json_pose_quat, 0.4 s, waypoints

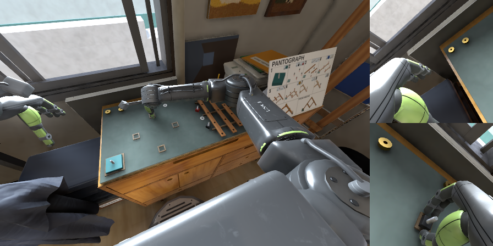R 567 -27 29, 4 0 -100, 100 0 4, 26, tips 14 25 124, 24 66 125, 6 66 125, -10 41 56, -22 42 51. L 440 251 206, 0 0 -100, -100 0 0, 96, tips 15 12 123, 21 -106 124, 4 -106 125, -13 -107 122, -28 -104 102. Base. Head -21 51. Camera 94 -26 497, 58 -23 -78, -36 -93 0
{"right": {"position": [0.567, -0.027, 0.029], "rotation": [0.012, 0.708, 0.706, 0.016], "gripper": 0.026, "thumb": [0.014, 0.025, 0.124], "index": [0.024, 0.066, 0.125], "middle": [0.006, 0.066, 0.125], "ring": [-0.010, 0.041, 0.056], "little": [-0.022, 0.042, 0.051]}, "left": {"position": [0.440, 0.251, 0.206], "rotation": [0.002, 0.707, -0.708, 0.000], "gripper": 0.096, "thumb": [0.015, 0.012, 0.123], "index": [0.021, -0.106, 0.124], "middle": [0.004, -0.106, 0.125], "ring": [-0.013, -0.107, 0.122], "little": [-0.028, -0.104, 0.102]}, "base": [0.000, 0.000, 0.000], "head": [-0.372, 0.890]}

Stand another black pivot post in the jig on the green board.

{"right": {"position": [0.574, -0.035, 0.059], "rotation": [0.014, 0.707, 0.707, 0.011], "gripper": 0.031, "thumb": [0.015, 0.025, 0.124], "index": [0.024, 0.070, 0.125], "middle": [0.006, 0.069, 0.125], "ring": [-0.010, 0.040, 0.062], "little": [-0.021, 0.039, 0.058]}, "left": {"position": [0.440, 0.252, 0.206], "rotation": [0.001, 0.707, -0.708, 0.000]}, "head": [-0.370, 0.891]}
